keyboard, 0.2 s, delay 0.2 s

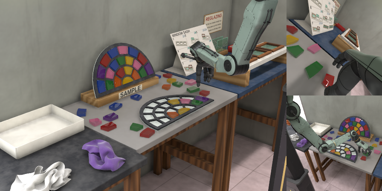R 360 846 2244, 0 100 0, 60 1 80, 81, tips 19 6 149, 31 106 150, 8 106 150, -13 49 80. Base. Camera 927, 0 39 92, 100 -1 0

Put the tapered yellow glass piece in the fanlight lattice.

-
